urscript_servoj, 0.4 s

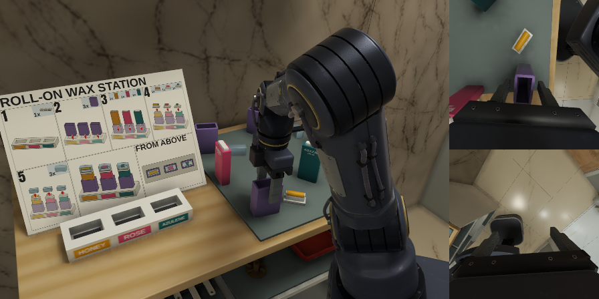R joints -6 11 -4 78 -19 92 2, 434 -296 256, 0 0 -100, 0 -100 0, 110. L joints 2 -24 -33 131 -34 62 -75, 182 398 76, 0 0 -100, -82 -57 0, 58. Torso joints 462. Base. Camera -472 318 595, 81 23 -54, 29 -96 3
servoj([-0.1115, 0.1849, -0.0622, 1.3633, -0.3383, 1.6108, 0.0398]) # right
rq_move(0) # right
servoj([0.0284, -0.4211, -0.5838, 2.2777, -0.5931, 1.0876, -1.3050]) # left
rq_move(121) # left
set_torso([0.462])
set_base([0.000, 0.000, 0.0000])

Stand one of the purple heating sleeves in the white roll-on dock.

servoj([0.0279, -0.4188, -0.5850, 2.2777, -0.5930, 1.0860, -1.3049]) # left
rq_move(252) # left
set_base([0.000, 0.000, -0.0004])
